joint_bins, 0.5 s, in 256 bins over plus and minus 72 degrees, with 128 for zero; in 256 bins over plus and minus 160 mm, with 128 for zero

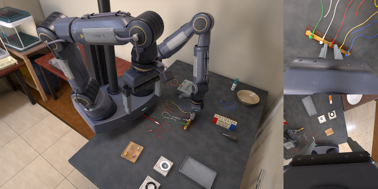R joints -37 15 -12 70 -15 103 22, 415 -150 486, 0 0 -100, 0 -100 0, 110. L joints 14 36 -6 123 -48 22 -114, 357 293 42, 0 0 -100, -64 77 0, 22. Torso joints 585. Base. Camera 723 -421 882, -56 48 -67, 64 77 1

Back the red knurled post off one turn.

128 128 128 128 128 128 128 255 130 129 131 128 125 129 107 0 128 128 128 128
